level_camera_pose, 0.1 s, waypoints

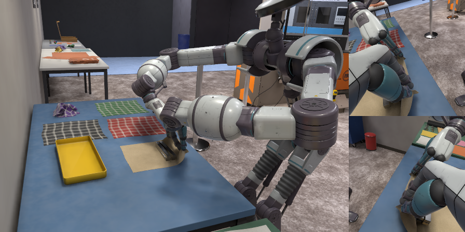R 6 518 1266, 35 94 8, 36 -5 -93, 0, tips 19 49 154, 31 62 155, 5 62 155. L 56 519 1136, 31 93 18, 37 5 -93, 0, tips 18 -48 154, 29 -61 154, 5 -60 155. Base. Camera 1433, 1 33 94, 100 -4 0
R501629566535594508536495407000t500500500i500500500m500500500 L514630534531593518537505407000t500500500i500500500m500500500 B500500500

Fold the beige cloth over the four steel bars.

R498629565546588513536494407000t504520493i498487495m501494497 L511629533543587522537505407000t507468487i499520491m502509495
